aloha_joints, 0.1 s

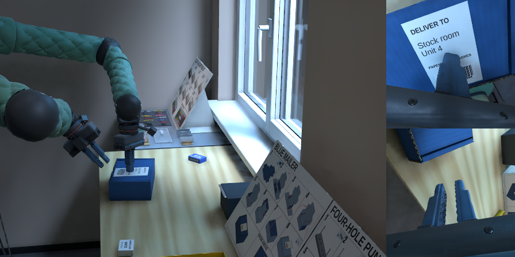R joints 83 42 -112 138 26 -86 17, 582 -98 148, 64 0 -77, 77 -1 64, 14. L joints 76 35 -98 112 73 -74 49, 653 22 78, 0 -10 -99, -51 -86 9, 0. Torso joints 721. Base. Camera 834 -1845 798, 2 95 -30, 100 -2 0
[1.321, 0.604, -1.710, 1.952, 1.279, -1.287, 0.852, 0.00, 1.440, 0.732, -1.954, 2.408, 0.456, -1.505, 0.290, 0.13, 0.721, 0.000, 0.000, 0.000]

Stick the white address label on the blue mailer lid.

[1.327, 0.611, -1.703, 1.976, 1.284, -1.298, 0.865, 0.00, 1.450, 0.754, -1.948, 2.408, 0.490, -1.481, 0.267, 0.13, 0.721, 0.000, 0.000, 0.001]
